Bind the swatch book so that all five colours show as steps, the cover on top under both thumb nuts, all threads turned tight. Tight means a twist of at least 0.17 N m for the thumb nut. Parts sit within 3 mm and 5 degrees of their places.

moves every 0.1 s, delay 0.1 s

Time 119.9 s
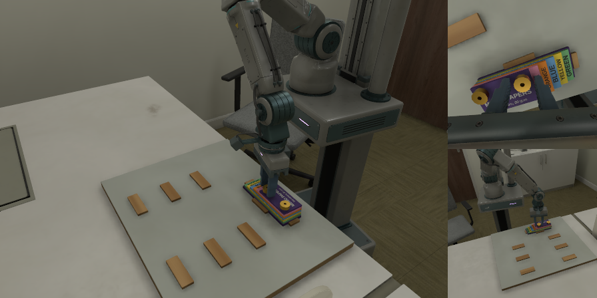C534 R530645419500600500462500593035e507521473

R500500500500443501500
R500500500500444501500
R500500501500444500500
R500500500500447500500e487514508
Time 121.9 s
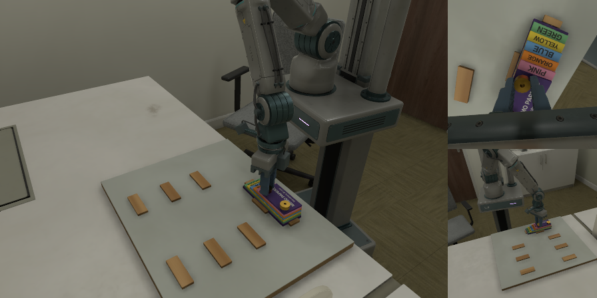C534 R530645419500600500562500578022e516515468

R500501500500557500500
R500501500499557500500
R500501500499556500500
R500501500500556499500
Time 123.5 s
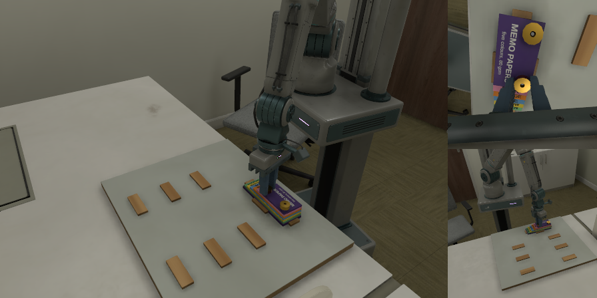C534 R530646419500600500424500435022e550508451

R500501500499556499500
R500501500500556499500
R500501500500556500500
R500501501500553500500
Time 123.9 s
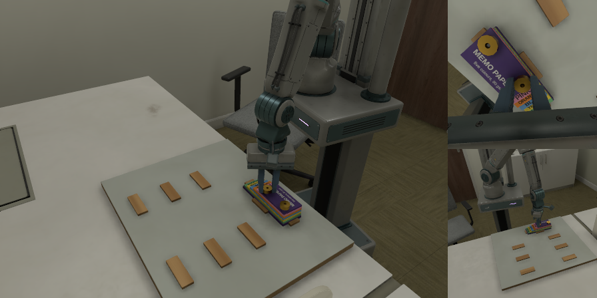C534 R529646419500600500401500512022e557509449

R500501500500534500500
hold
hold
hold
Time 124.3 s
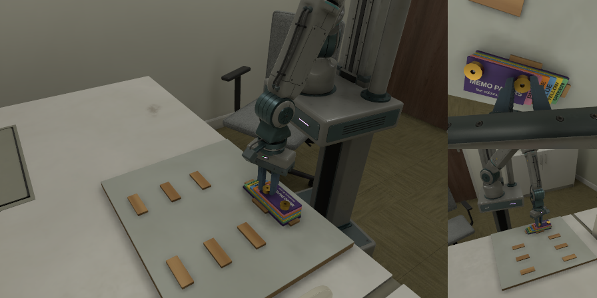C534 R529646419500600500419500559022e563510446

R500501500500478500513
R500501500500456500500
R500500501500446500500
R500499501500446500500
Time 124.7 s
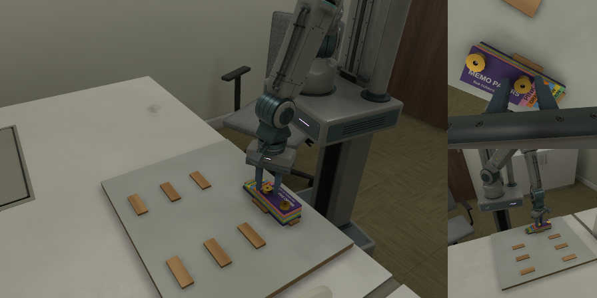C534 R529646418500600500405500532035e560510447

R500499500500446500500
R500500500500447500500
R500500500500447500500
R500500500500447500500
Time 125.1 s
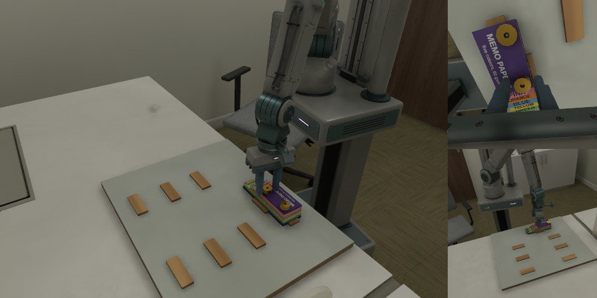C534 R530646419500600500411500455035e552508451

R500499500500446500500
R500499500500446501500
R500500500500447501500
R500500500501447500500
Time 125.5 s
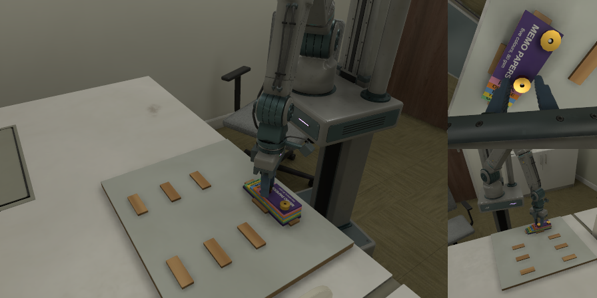C534 R530646419500600499469500405035e545508454

R500500500501447500500
R500500500500447500500
R500500501500447500500
R500500501500447500500e479503509
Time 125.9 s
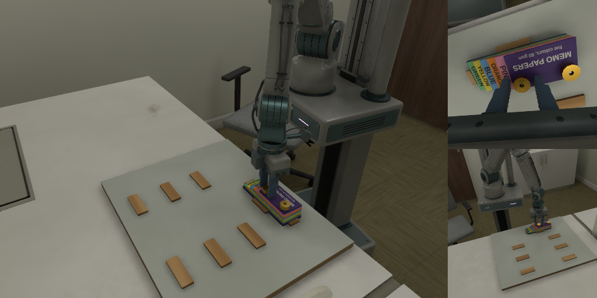C534 R530646418500600500545500411035e538508457

R500500500500447501500
R500500500500447501500
R500500500500447500500
R500500500501447500500
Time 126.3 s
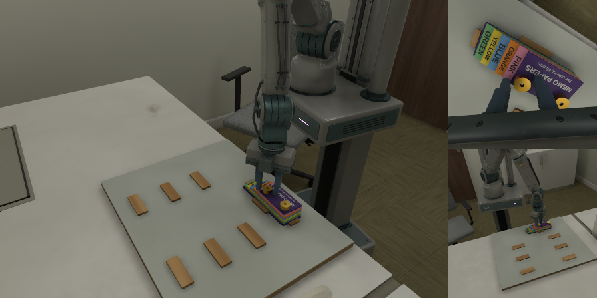C534 R530646419500600500595500469035e531509460

R500500501501447500500
R500500500500447500500
R500500500500447500500e478509512
R500500500500450501500
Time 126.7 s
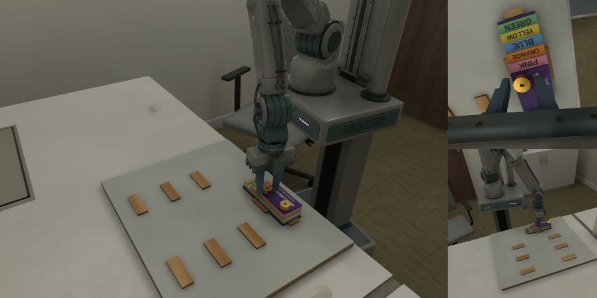C534 R530646419501600500589499545035e522512465

R500500500500468501500
R500500500500492500477
R500500500500521499500
R500500500499544499500
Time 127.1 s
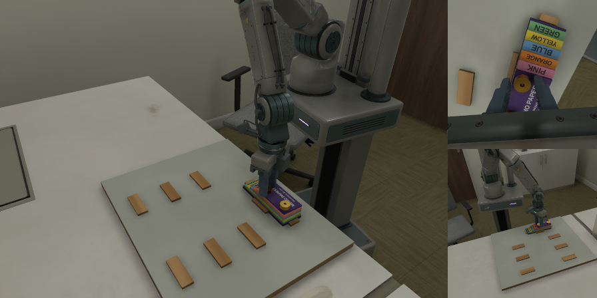C534 R530646419500600500560500580023e517514467

R500500500500555500500
R500500500500557500500
R500500500500557500500
R500500500500557500500
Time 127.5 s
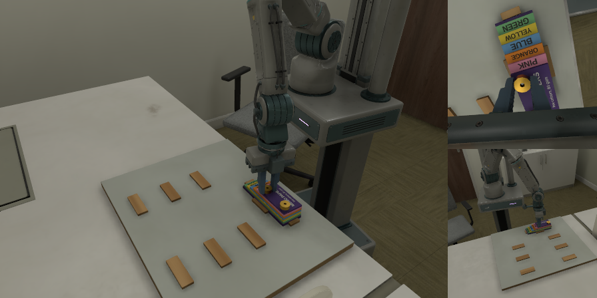C534 R530646419500600500598500521022e525511463

R500500500500557499500
R500500500499557499500
R500500500499556500500
R500500500500556500500
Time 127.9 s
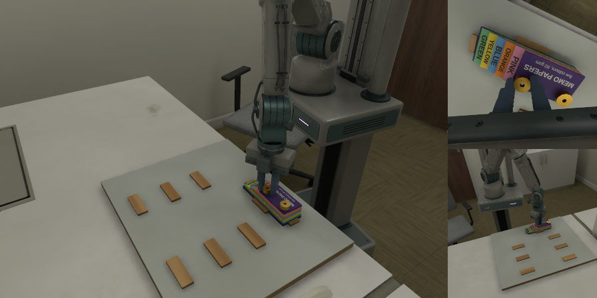C534 R529646419500600500581500441022e534509459

R500501500500556499500e514498493
R501501500499556500500
R501501500499557500500
R501501500499557500500
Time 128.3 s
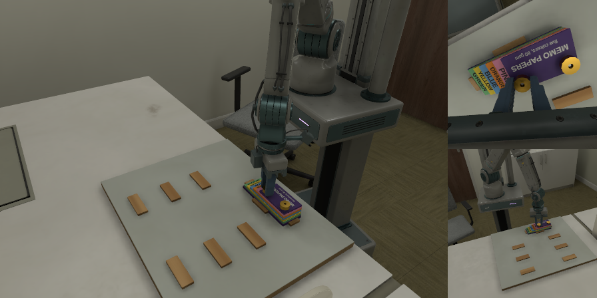C534 R529646419500600500512500401022e541508455

R500501500499556499500
R500501500499556499500
R500501500500556500500e515501493
R500501500500556500500
